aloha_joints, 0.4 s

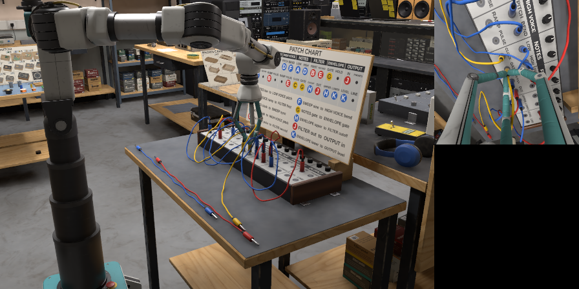R joints 93 33 -115 73 -80 68 -100, 607 -163 112, 1 1 -100, 73 -68 0, 3, tips 0 -5 199, 8 4 199, -9 3 199. Torso joints 454. Base. Camera -19 -1448 607, 34 88 -34, 93 -37 -2
[1.630, 0.581, -2.009, 1.269, -1.398, 1.190, -1.743, 0.01, 0.000, -0.005, 0.199, 0.008, 0.004, 0.199, -0.009, 0.003, 0.199, 0.454, 0.000, 0.000, 0.000]

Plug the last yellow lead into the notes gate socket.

[1.604, 0.573, -2.016, 1.246, -1.402, 1.172, -1.755, 0.00, 0.000, 0.006, 0.196, -0.004, -0.002, 0.194, 0.004, -0.003, 0.194, 0.453, 0.000, 0.000, 0.000]
